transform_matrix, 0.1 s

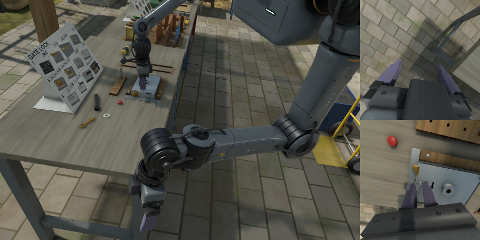R 295 -472 66, 0 0 -100, -6 -100 0, 20. L 440 253 179, 18 0 -98, 0 -100 0, 94. Base. Camera 507 589 761, -29 -71 -64, -95 30 10
right matrix: 0.998 -0.063 -0.003 0.295 -0.063 -0.998 0.003 -0.472 -0.003 -0.003 -1.000 0.066; gripper: 0.020
left matrix: 0.984 0.000 0.176 0.440 0.001 -1.000 -0.002 0.253 0.176 0.002 -0.984 0.179; gripper: 0.094
base: 0.000 0.000 0.000

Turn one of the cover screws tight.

right matrix: 0.998 -0.064 -0.002 0.295 -0.064 -0.998 0.003 -0.472 -0.003 -0.003 -1.000 0.062
